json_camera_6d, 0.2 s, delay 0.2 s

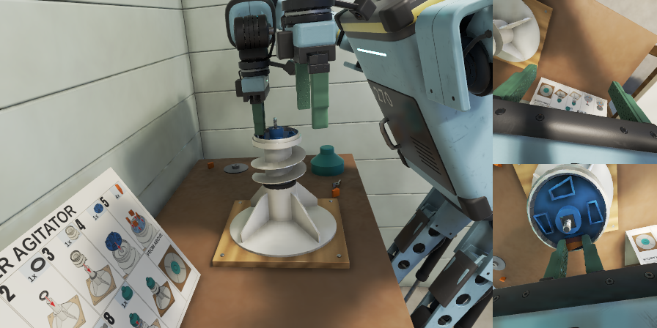R 32 -84 853, 10 93 35, -15 37 -92, 23. L 96 -81 544, 9 93 36, 3 36 -93, 110. Base. Camera 507, -9 -93 -36
{"right": {"position": [0.032, -0.084, 0.853], "rotation": [0.984, -0.040, -0.173, -0.146, 0.366, -0.919], "gripper": 0.023}, "left": {"position": [0.096, -0.081, 0.544], "rotation": [0.995, -0.097, -0.004, 0.031, 0.355, -0.934], "gripper": 0.110}, "base": [0.000, 0.000, 0.000]}

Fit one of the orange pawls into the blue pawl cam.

{"right": {"position": [0.032, -0.083, 0.853], "rotation": [0.984, -0.041, -0.173, -0.146, 0.366, -0.919], "gripper": 0.038}, "left": {"position": [0.095, -0.081, 0.544], "rotation": [0.995, -0.098, -0.004, 0.031, 0.355, -0.934], "gripper": 0.110}, "base": [0.000, 0.000, 0.000]}
